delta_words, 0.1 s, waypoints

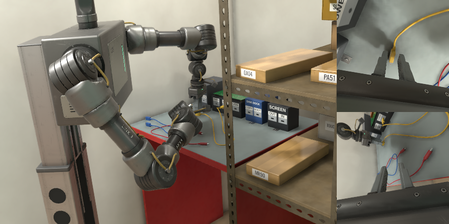R 41 569 1543, 18 43 88, 43 77 -47, 26. L 91 664 1932, -4 100 -1, -46 -2 -89, 24. Base. Camera 698, -3 32 95, 100 9 0

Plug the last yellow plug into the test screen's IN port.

R right 0 L down 16 ccw 1 B500500500
